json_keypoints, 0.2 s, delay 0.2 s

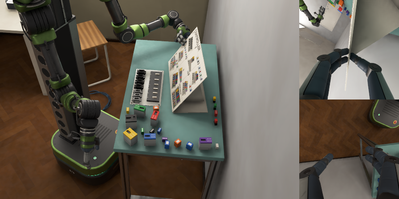R 500 -445 153, 0 0 -100, -42 91 0, 79, tips 0 -49 146, 12 48 147, -12 48 147. L 458 460 162, 56 -83 5, 73 47 -50, 0, tips 0 7 145, 12 -8 146, -12 -8 146. Base. Camera 1104 -943 1303, -37 58 -73, 84 54 1
{"right": {"points": [499.9, -444.8, 273.3, 521.1, -489.8, 153.3, 479.0, -399.7, 153.3], "thumb": [0.0, -48.8, 145.6], "index": [11.5, 47.8, 146.5], "middle": [-11.5, 47.8, 146.5]}, "left": {"points": [390.9, 559.1, 156.9, 465.6, 464.6, 157.3, 451.1, 455.3, 167.4], "thumb": [0.0, 7.3, 144.7], "index": [11.5, -7.9, 146.1], "middle": [-11.5, -7.9, 146.1]}, "base": [0.0, 0.0, 0.000]}

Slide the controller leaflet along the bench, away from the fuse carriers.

{"right": {"points": [500.1, -444.9, 273.3, 521.3, -490.5, 153.3, 478.8, -399.4, 153.3], "thumb": [0.0, -49.6, 145.6], "index": [11.5, 48.4, 146.7], "middle": [-11.5, 48.4, 146.7]}, "left": {"points": [356.2, 613.8, 157.2, 430.8, 519.3, 157.5, 416.3, 509.9, 167.5], "thumb": [0.0, -3.7, 139.7], "index": [11.5, 1.0, 142.2], "middle": [-11.5, 0.9, 142.2]}, "base": [0.1, 0.1, 0.000]}
